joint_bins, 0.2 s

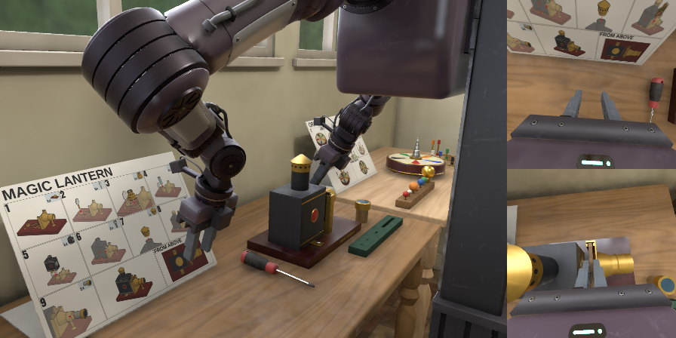R joints 65 81 -123 128 -5 -45 -82, 351 -278 966, 49 0 -87, 0 -100 0, 7. L joints 23 62 -66 120 -44 -52 -65, 350 198 934, 31 -3 -95, 0 -100 3, 37. Torso joints 921. Base. Camera -179 750 1292, 57 -78 -25, -81 -59 2

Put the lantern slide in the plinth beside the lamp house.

128 127 128 127 128 128 128 0 128 128 128 128 128 128 128 85 128 128 128 128
